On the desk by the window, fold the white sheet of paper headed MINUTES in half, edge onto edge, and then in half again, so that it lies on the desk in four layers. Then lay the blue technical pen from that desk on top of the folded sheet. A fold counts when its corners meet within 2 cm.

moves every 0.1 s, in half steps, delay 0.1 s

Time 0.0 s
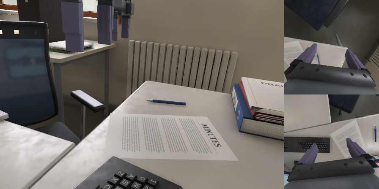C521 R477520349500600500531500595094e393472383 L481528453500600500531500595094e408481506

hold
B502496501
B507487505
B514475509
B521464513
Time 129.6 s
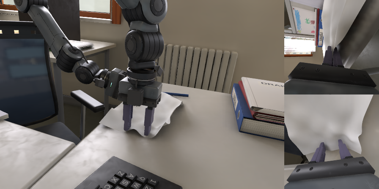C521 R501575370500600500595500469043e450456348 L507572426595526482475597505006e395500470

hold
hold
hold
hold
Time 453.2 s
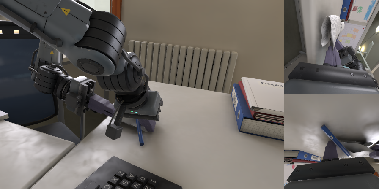C521 R511573372536579550409517539000e422481324 L485567377590524465523403491002e427492450

hold
hold
hold
hold
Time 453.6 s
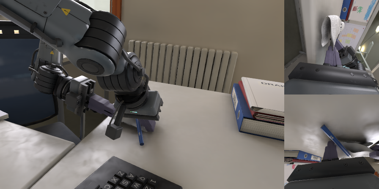C521 R511573372536579550409517539000e422481324 L485567377590524465523403491002e427492450

hold
hold
hold
hold
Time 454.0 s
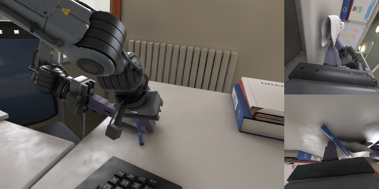C521 R511573372536579550409517539000e422481324 L485567377590524465523403491002e427492450

hold
hold
hold
hold
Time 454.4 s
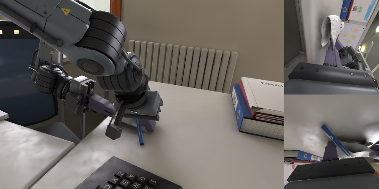C521 R511573372536579550409517539000e422481324 L485567377590524465523403491002e427492450

hold
hold
hold
hold
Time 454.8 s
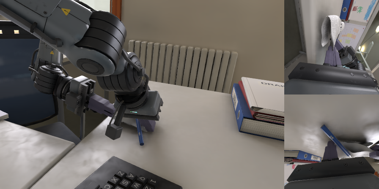C521 R511573372536579550409517539000e422481324 L485567377590524465523403491002e427492450

hold
hold
hold
hold
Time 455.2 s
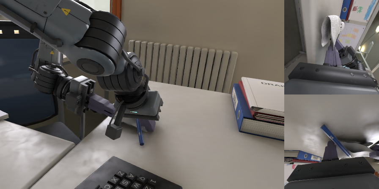C521 R511573372536579550409517539000e422481324 L485567377590524465523403491002e427492450

hold
hold
hold
hold
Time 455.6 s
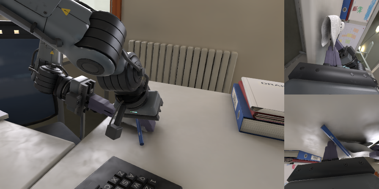C521 R511573372536579550409517539000e422481324 L485567377590524465523403491002e427492450

hold
hold
hold
hold
